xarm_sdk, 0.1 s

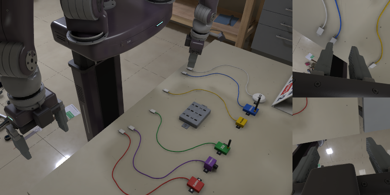R 239 -500 226, 0 0 -100, 0 -100 0, 94. L 243 184 87, -12 0 -99, 45 -89 -6, 33. Base. Camera 678 -666 717, -47 58 -66, 78 63 0
right.set_servo_cartesian([239.1, -499.5, 226.4, -179.9, 0.1, 0.0])
right.set_gripper_position(850)
left.set_servo_cartesian([242.6, 183.8, 87.2, -176.6, 6.3, 27.1])
left.set_gripper_position(295)
base.move(0.0, 0.0, 0.0)

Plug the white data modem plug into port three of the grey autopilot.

right.set_servo_cartesian([239.4, -499.7, 226.2, -179.9, 0.1, 0.0])
left.set_servo_cartesian([226.1, 194.4, 68.7, -178.9, 9.1, 12.2])
base.move(-0.2, 0.1, 0.0)
